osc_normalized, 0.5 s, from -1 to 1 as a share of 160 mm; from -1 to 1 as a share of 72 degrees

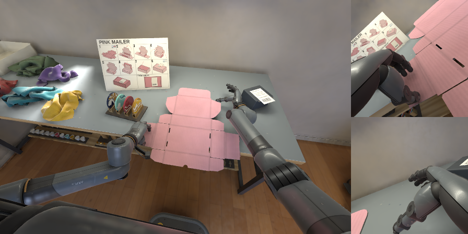R 814 -156 53, 58 70 -41, 81 -50 30, 96, tips 17 -13 122, 29 106 123, 6 108 125, -18 107 121. L 465 220 22, 31 1 -95, -95 0 -31, 50, tips 16 -14 123, 27 -80 125, 6 -80 125, -16 -80 121. Base. Head 10 50. Camera 126 13 608, 63 11 -77, 17 -98 0

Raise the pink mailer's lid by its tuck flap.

[-0.005, 0.208, -0.006, 0.000, 0.000, 0.000, -1.00, 0.000, 0.000, 0.000, 0.000, 0.000, 0.000, 0.000, 0.000, 0.000, 0.000, 0.000, 0.000, 0.000, 0.000, 0.000, 0.000, 0.000, 0.000, -0.04, 0.000, 0.000, 0.000, 0.000, 0.000, 0.000, 0.000, 0.000, 0.000, 0.000, 0.000, 0.000, 0.000, 0.000, -0.001, 0.000, 0.000]
